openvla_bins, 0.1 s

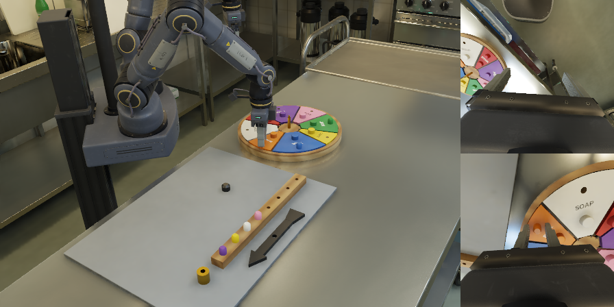R 100 -44 1547, 6 85 52, 21 -52 83, 32. L 11 -403 1783, 6 85 52, -17 -51 85, 110. Base. Camera 1666, -6 -85 -52

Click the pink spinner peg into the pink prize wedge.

127 121 122 128 128 128 80 128 128 128 128 128 128 255 128 128 128
